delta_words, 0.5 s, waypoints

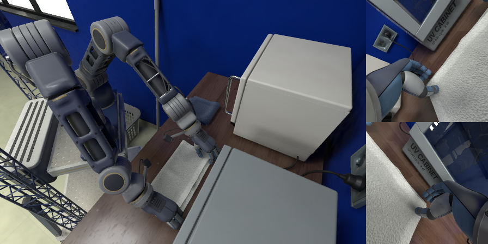R -52 590 162, 13 99 -6, 89 -14 -43, 31, tips 12 18 104, 18 61 105, 3 61 105, -10 61 102. L 66 591 355, 12 99 -8, -80 14 59, 31, tips 12 -18 104, 17 -62 105, 3 -61 105, -10 -62 102. Camera 617, -2 74 67, 100 3 0

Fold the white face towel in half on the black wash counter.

R right 4 up 2 near 2 tipnear 1 tipright 1 open 12t500494500i500506500m500506500r500506500 L right 4 up 2 near 2 tipnear 1 tipright 1 open 11t500506500i500495500m500495500r500495500
